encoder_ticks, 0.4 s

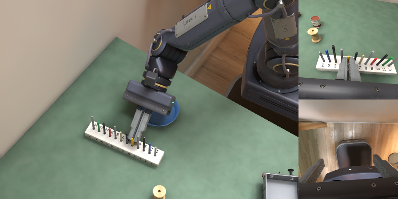R joints -46 30 1 84 -14 81 50, 374 48 968, 0 0 -100, 0 -100 0, 110. L joints 21 11 -14 123 -99 55 134, 291 571 844, -4 81 -59, 100 5 -1, 4. Torso joints 371. Camera 7 1064 1875, 25 -49 -84, -88 -48 2
1529,2384,2057,3006,1886,2974,2621,110,2284,2173,1889,3452,919,2668,3571,4,371

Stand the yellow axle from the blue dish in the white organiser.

1529,2384,2057,3006,1886,2974,2621,110,2275,2169,1895,3459,927,2680,3572,19,371
